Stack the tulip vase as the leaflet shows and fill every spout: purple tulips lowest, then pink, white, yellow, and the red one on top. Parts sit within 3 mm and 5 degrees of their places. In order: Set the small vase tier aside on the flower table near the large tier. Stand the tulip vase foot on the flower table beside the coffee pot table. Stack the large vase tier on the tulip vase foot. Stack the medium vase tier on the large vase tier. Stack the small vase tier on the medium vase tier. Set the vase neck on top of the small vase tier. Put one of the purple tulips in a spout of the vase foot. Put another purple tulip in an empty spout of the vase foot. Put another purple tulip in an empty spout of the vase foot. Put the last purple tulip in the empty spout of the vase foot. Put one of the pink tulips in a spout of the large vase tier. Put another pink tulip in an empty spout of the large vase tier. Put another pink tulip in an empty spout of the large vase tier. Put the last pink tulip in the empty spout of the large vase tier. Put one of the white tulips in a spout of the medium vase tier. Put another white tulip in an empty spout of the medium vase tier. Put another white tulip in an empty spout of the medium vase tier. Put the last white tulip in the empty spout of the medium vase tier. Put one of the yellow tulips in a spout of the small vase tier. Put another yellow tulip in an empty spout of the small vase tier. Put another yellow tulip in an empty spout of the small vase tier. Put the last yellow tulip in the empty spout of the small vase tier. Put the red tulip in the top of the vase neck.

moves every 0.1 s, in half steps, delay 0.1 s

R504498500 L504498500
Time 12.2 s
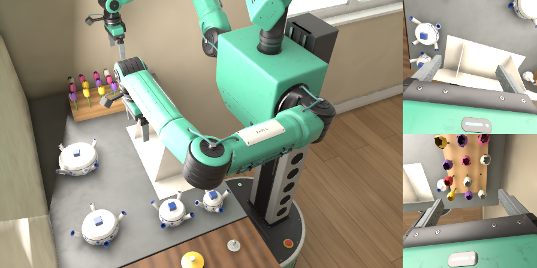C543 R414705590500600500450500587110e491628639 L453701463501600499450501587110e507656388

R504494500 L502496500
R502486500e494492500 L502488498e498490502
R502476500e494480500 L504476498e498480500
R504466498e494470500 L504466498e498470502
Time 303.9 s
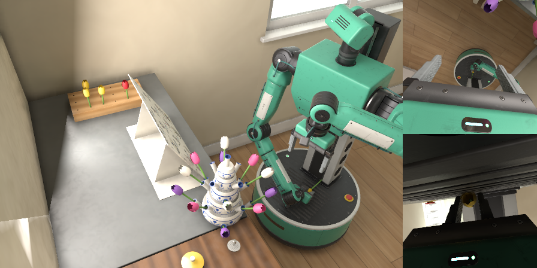C543 R657896556566548557435500576031e580815588 L588716445500600500433500574110e674683419

hold
hold
R496490499500500500497
R493480496
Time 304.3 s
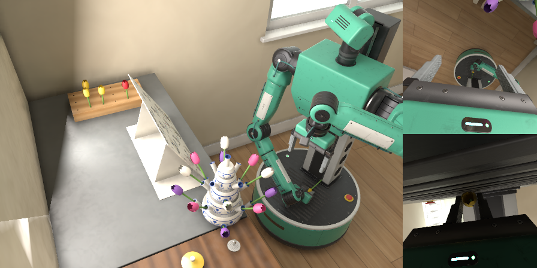C543 R657896555566548557435500576028e580815587 L588716445500600500433500574110e674683419

R491476494500500500496
R492474492500500500509
R492474492500500500497
R491478494500500500496
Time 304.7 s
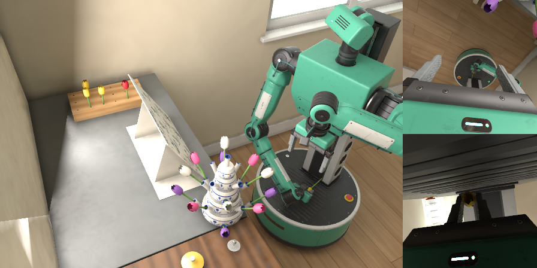C543 R655892554566548557435500576025e576814588 L588716445500600500433500574110e674683419

R495486497498500500509
R498494500498500500497
hold
hold
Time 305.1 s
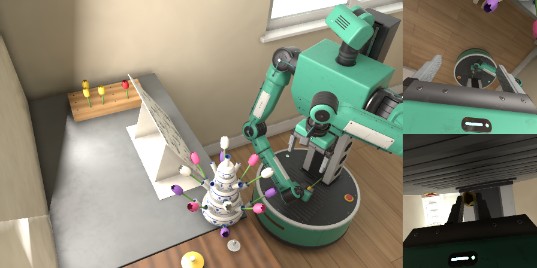C543 R654889553566549557435500576024e574814589 L588716445500600500433500574110e674683419

R502500500500500498496
R502500500500500500509
R500498500500500500500
R500498502500500500497
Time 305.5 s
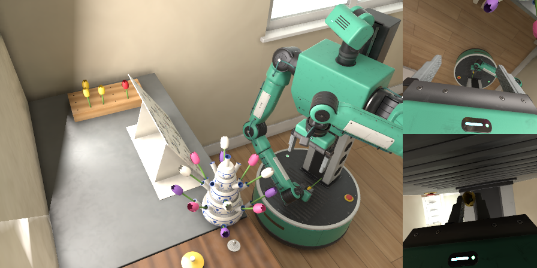C543 R654889553567548557435500576023e575814589 L588716445500600500433500574110e674683419

R500500502500500500509
hold
hold
R492486492
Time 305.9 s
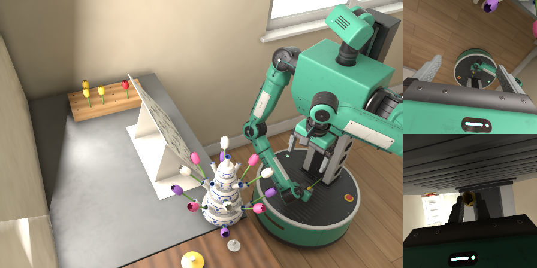C543 R654889553566548557435500576023e575814589 L588716445500600500433500574110e674683419

R481474483
R470460477
R465448474498500502500
R457432465494500507500e448478492
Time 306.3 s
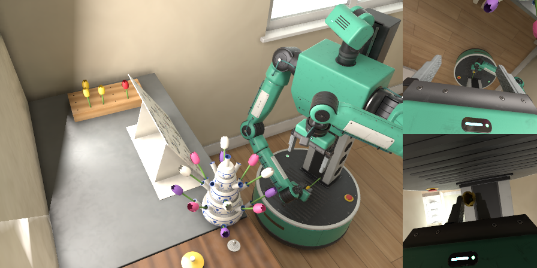C543 R650883549566549557435500576024e571813588 L588716445500600500433500574110e674683419

R453422463491498510500e441474489
R452416460489498512500
R454414461487500513500
R452412460486500515500
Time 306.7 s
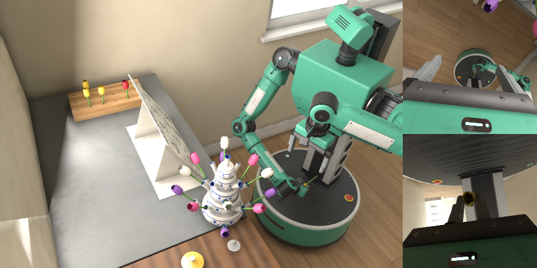C543 R640866541562558553435500576024e559808587 L588716445500600500433500574110e674683419

R452412460486498517500
R452414460484498517500
R454414461483498519500
R454414461483498519500
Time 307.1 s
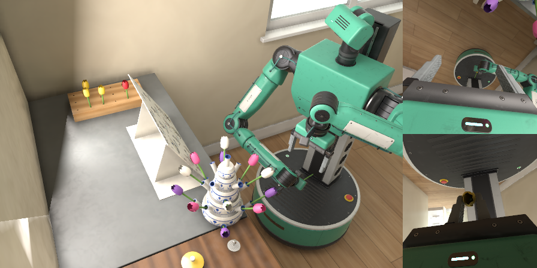C543 R629848532553571545434501575024e549801584 L588716445500600500433500574110e674683419

R452412460483498519500
R452412460483498521500e458452462
R452412460483498521500e458450458
R452412460483498521500e462448459
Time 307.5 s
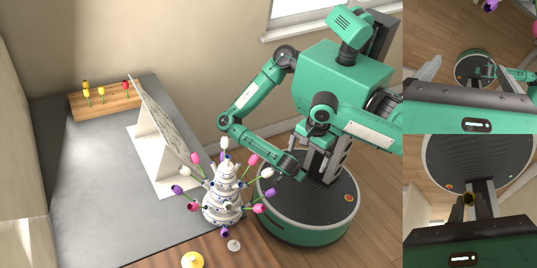C543 R619829523541584536433501574024e540792577 L588716445500600500433500574110e674683419

R452412460483498519500e455432453
R452410460483498519500e450414448
R454412461483498519500e449402447
R452410460483498519500e453398452
